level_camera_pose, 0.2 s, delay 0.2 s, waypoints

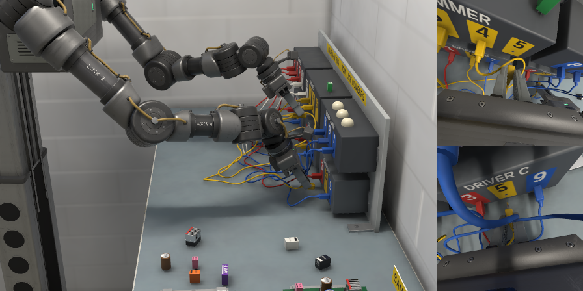R 215 757 1448, 54 84 7, 2 7 -100, 13. L 214 623 1626, 60 78 -16, 2 -21 -98, 13. Base. Camera 813, -1 41 91, 100 2 0
R554689612554584507502507400013 L553656657560578484502479402013 B500500500

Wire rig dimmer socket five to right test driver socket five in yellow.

R557689612555583508502508400000 L556656657560578484502479402000
